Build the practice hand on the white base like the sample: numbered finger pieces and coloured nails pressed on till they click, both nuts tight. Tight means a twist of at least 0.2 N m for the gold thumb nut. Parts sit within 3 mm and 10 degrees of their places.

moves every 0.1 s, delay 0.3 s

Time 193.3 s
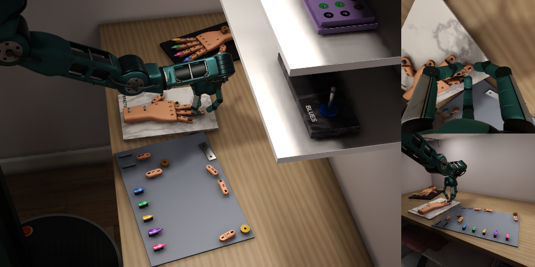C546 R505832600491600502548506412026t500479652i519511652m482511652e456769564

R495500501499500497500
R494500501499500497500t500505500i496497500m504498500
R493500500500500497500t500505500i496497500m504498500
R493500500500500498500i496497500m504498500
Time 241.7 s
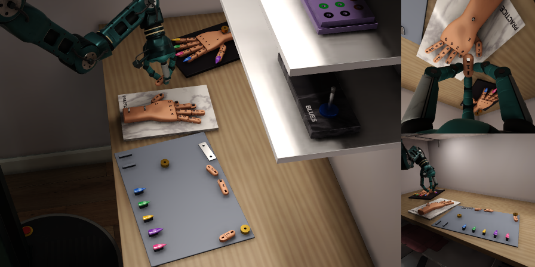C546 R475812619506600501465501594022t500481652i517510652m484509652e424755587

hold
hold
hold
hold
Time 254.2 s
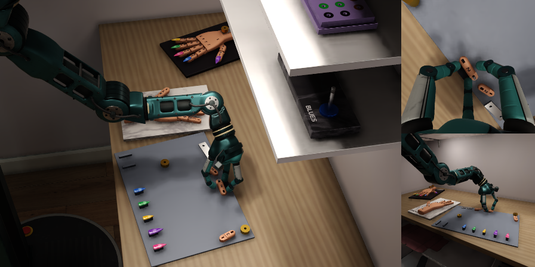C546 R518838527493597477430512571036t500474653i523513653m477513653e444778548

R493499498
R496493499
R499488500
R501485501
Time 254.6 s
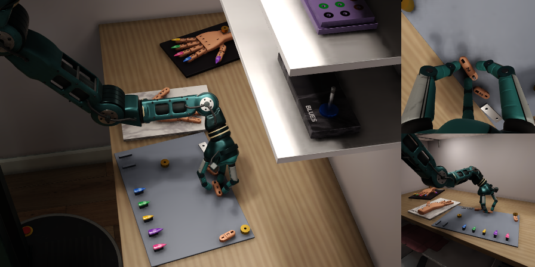C546 R515837526493597477430512571036t500474653i523513653m477513653e440781547

R502485501
R501490500
hold
hold
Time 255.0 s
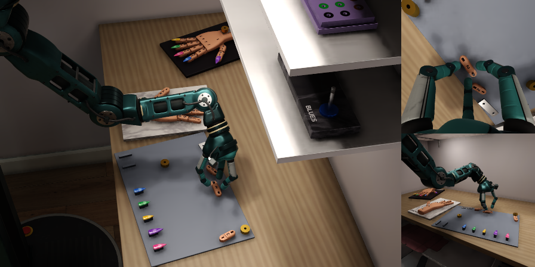C546 R515831526493597477430512571036t500474653i523513653m477513653e440781547

hold
R500495500500505498500t500502499i497498499m502499499
R500490500500512496500t500506498i493496497m507496497
R500492501500522495500t500501499i498499499m502499499
R500497501501530493500t500503499i496498498m504497498
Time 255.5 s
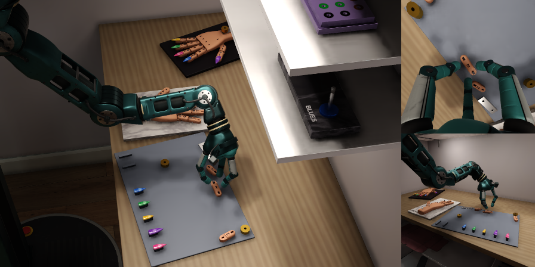C546 R514830526493597477431512571036t500474653i523513653m477513653e441780547

R500500501501535492500t500499502i502501502m498501502
R499500501500536493500t500501500i499499500m501499500
R500499501500536493500t500503499i496497499m504498499
R500500501501536492500t500499500i502501501m499501501
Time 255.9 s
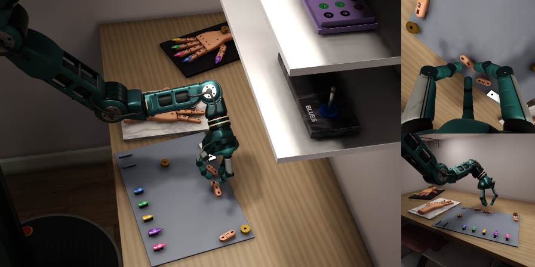C546 R514828526495598480462517591027t500477651i518511651m482511651e446775548

R499500500501534487500
R498500500501531482500
R497500500503529478500
R497500500504527476500
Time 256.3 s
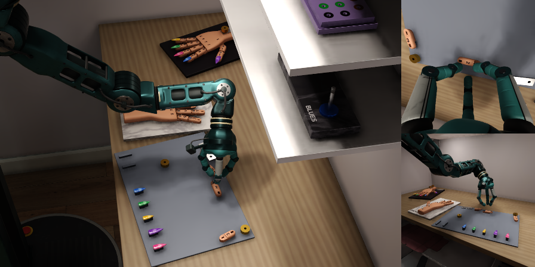C546 R514828527497599483517517597026t500478652i518510652m482510651e453768548

R497500500506526475500
R498501501507526475500
R498501501510526476500
R498501501512525477500
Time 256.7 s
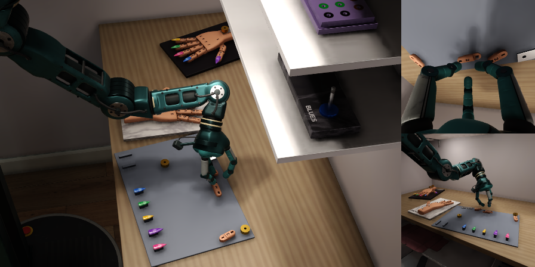C546 R514828527523596483559500581031t500476652i521512653m480512653e444778547

R498500500515526479500
R498500500518527482500
R499501500521527486500
R500501500522527489500
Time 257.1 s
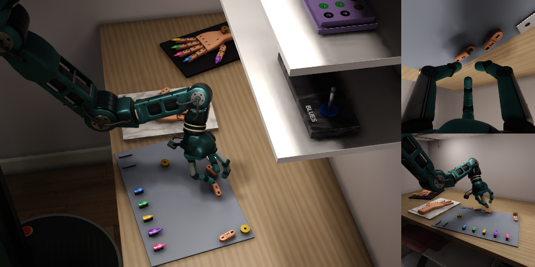C546 R514828527550585483579464550031t500476652i521512653m480512653e433786544

R500500500523527492500
R499500500525527495500
R499500500525527499500
R500499500524527502500
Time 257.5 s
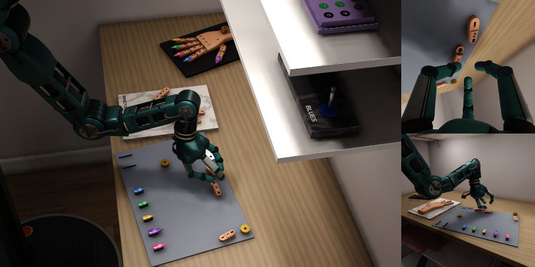C546 R514828527560579485580439501031t500476652i521512653m480512653e429788540

R501499501523527505500
R501499501523528509500
R501499500520528514500
R501499500518527517500
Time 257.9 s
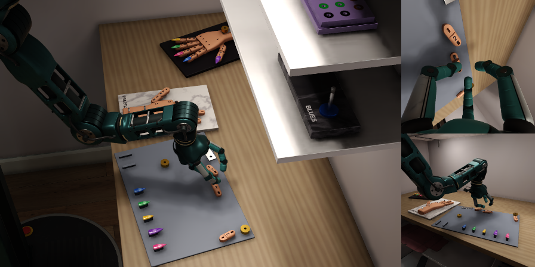C546 R513828528556582490568448448031t500476652i521512653m480512653e431787535

R501499500515525520500
R502500500511522522500
R502500500507515521500
R502500500504508520500
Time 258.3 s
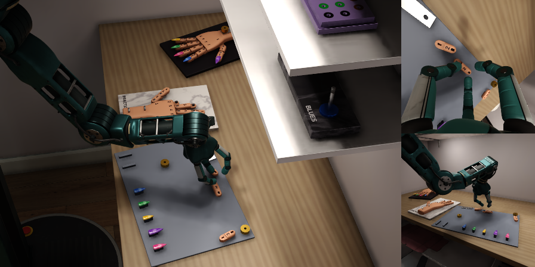C546 R513828528533594497546481413031t500476652i521512653m480512653e440779530

R501499500503504516500
R500499500501502508500
hold
hold
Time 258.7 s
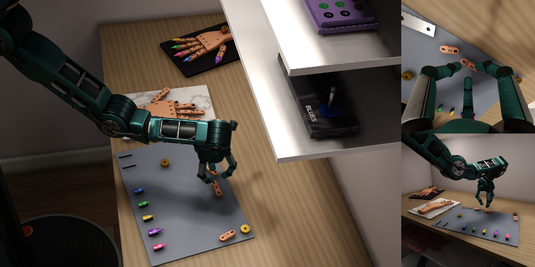C546 R513828528503600503530502405031t500476652i521512653m480512653e454764526

hold
R500504501
R500509500e500508500
R500512500e500513500
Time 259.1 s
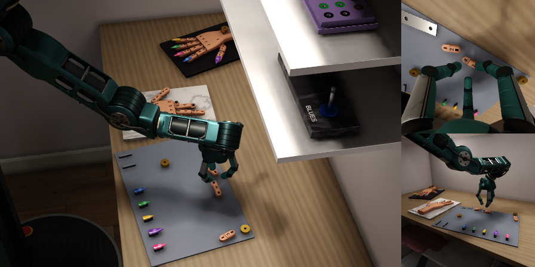C546 R513828528499600503529503404031t500476652i521512653m480512653e455762526

R500509500e500511500
Re501504500
hold
hold
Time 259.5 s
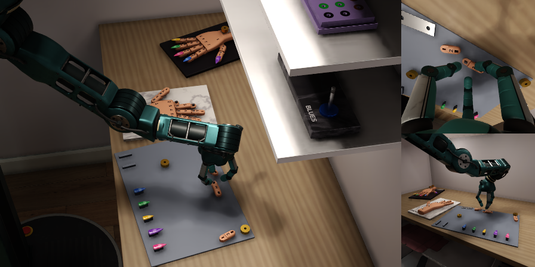C546 R513831528499600503529504404031t500476652i521512653m480512653e455765526

hold
R500506500
R500511500
R500513500
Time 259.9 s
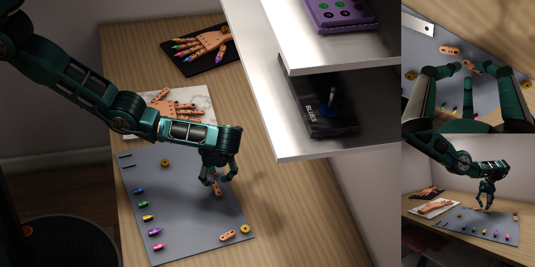C546 R513832528499600503529503404031t500476652i521512653m480512653e455766526

R500512499
R500510500
R500507500
R500503500
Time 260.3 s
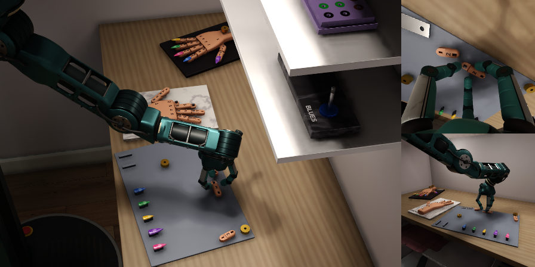C546 R513837528499600503529503404031t500476652i521512653m480512653e457764526

hold
Rt500502500i497498500m503498500
Rt500504500i495497500m505497500
Rt500504500
Rt500504500i495497500m505497500
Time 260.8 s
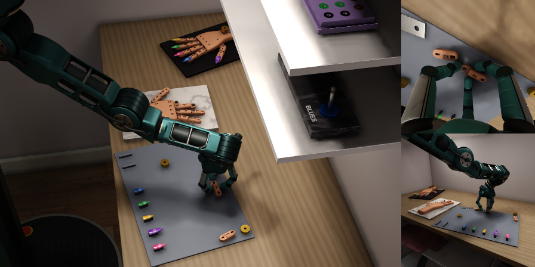C546 R513839528499600503529503404031t500476652i521512653m480512653e457763525

Rt500504500i495497500m505497500
Rt500501500i497498499m503498499
Rt500504498i493496496m507496496
Ri492496495m508496495
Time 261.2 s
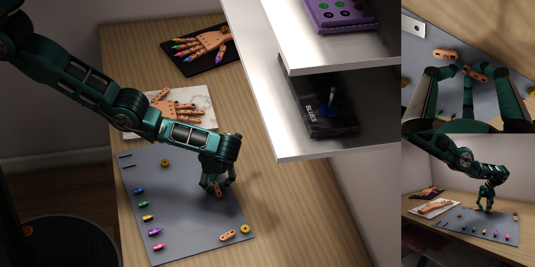C546 R513839528499600503529503404021t500481653i516509654m484509654e457763525

Rt500504498
hold
hold
R500496500
R500491500
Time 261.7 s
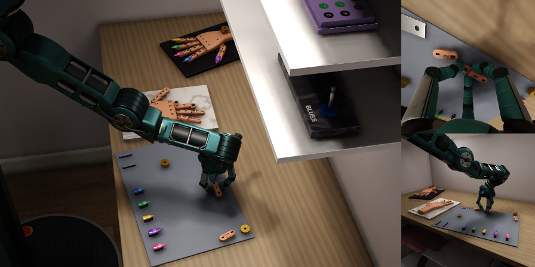C546 R513839528499600503529503404019t500482652i515509652m485509652e457763525

R500486500
R500484500
R499489500
hold
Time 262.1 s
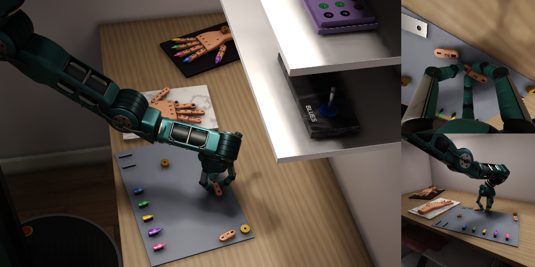C546 R513836528499600503529503404019t500482652i515509652m485509652e456766526

hold
R501500500
hold
hold
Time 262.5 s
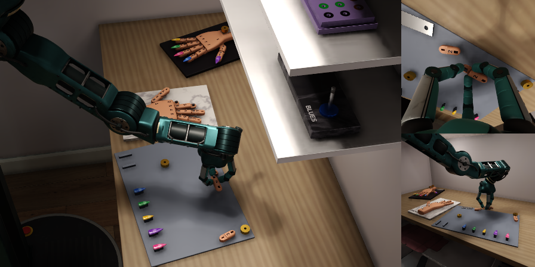C546 R513832528499600503529503404019t500482652i515509652m485509652e455767526

R499498501499499493500
R498496502498497486500
R496496503498496484500
R496495506497492481500
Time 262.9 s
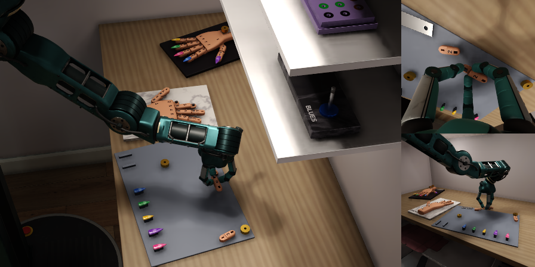C546 R513832528499600503529503404019t500482652i515509652m485509652e455766526

R495494509495486478500
R494496514493480477500
R494498517490476478500
R494500518488473481500
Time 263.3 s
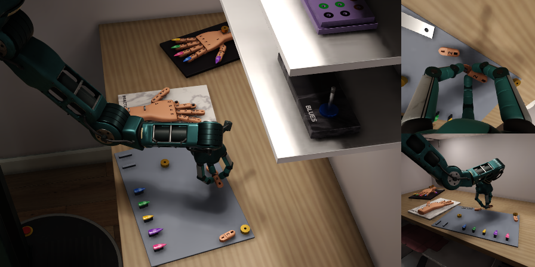C546 R512830530527596500537490408019t500482652i515509652m485509652e438785531

R494500520486472484500
R494501521484472486500
R494501522482471488500
R494500522481471491500
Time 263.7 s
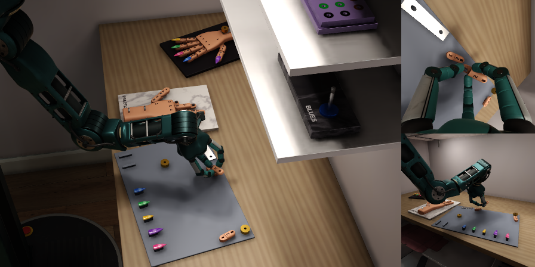C546 R511829536553585501558465426019t500482652i515509652m485509652e429792535

R494500522481472493500
R494501523480472494500
R495500523479471495500
R494500524479471497500
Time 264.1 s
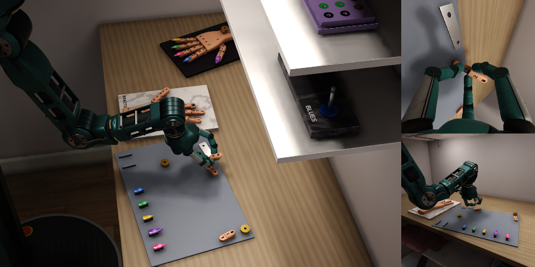C546 R509829546566575506573439469019t500482652i515509652m485509652e421796541

R494499524479471499500
R495499523479471500500
R496499523480471502500
R495500523480471504500
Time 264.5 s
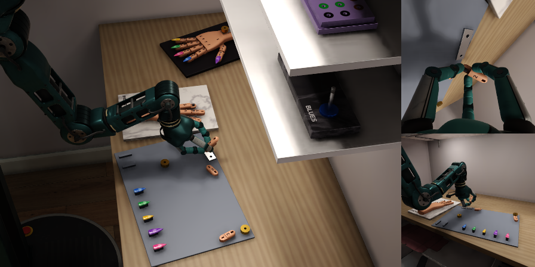C546 R506829557566574513569433528019t500482652i515509652m485509652e418797548

R495500522480471505500
R496499522482471507500i493497497m507497497
R496499522482471510500
R497499520483472513500
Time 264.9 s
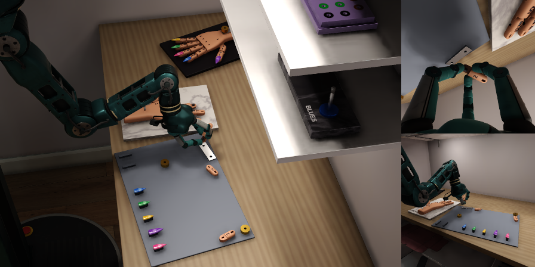C546 R504829568557581516549451573019t500482652i515509652m485509652e420796554

R497499520485472515500
R497499520486471514500
R496500520488470511500
R495500521490468505500
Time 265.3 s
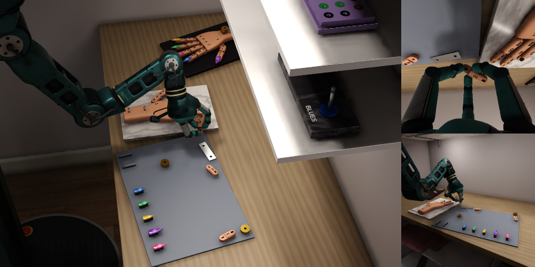C546 R502829576538591514521476595019t500482652i515509652m485509652e425792560

R494500522493467499500
R493500522494466495500
R494499522494465494500
R494500522494465494500
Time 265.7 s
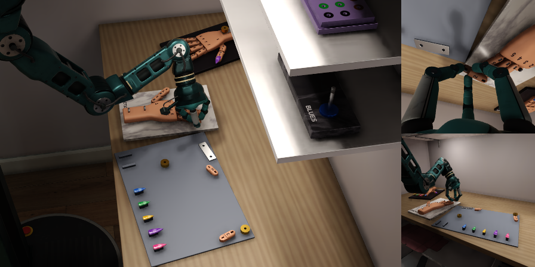C546 R500829584518598509479495598019t500482652i515509652m485509652e430788566

R494501523494465494500
R494500523494466494500
R494500522494466494500
R494500522494466494500i493497497m507497497
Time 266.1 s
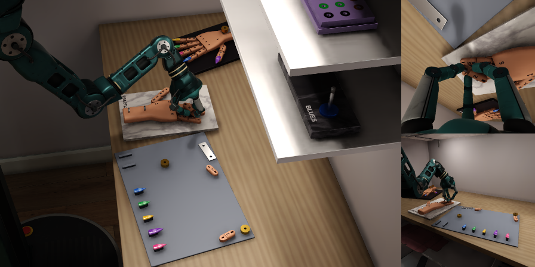C546 R497829595520597509428509569019t500482652i515509652m485509652e419793566

R494500522493466494500i493497497m507497497
R494500522493466494500i493497497m507497497
R494501521492466494500i493497497m507497497
R495501519493470495500i493497497m507497497
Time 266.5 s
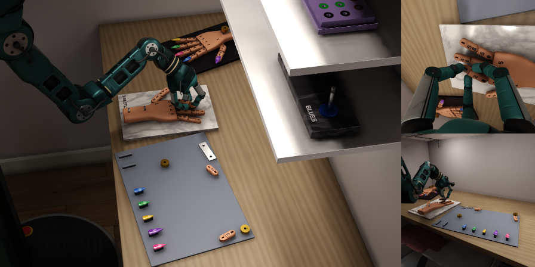C546 R495829604523597510406519529019t500482652i515509652m485509652e415796565

R496502516495476496500i493497497m507497497
R497505510496483497500i493497497m507498497
R498508505498490498500i493498497m507498497
R499507502i493498497m507498497
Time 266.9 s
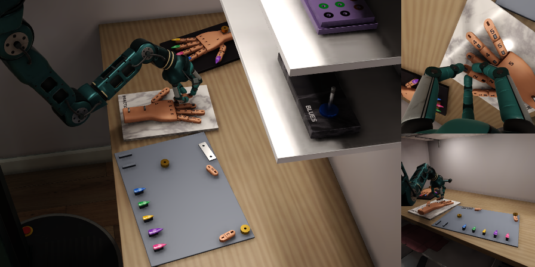C546 R493829615526596511407528475019t500482652i515509652m485509652e412797563

Ri493498497m507498497
R500501500500500500500i493498497m507498497
Ri493498497m507498497
Ri493498497m507498497
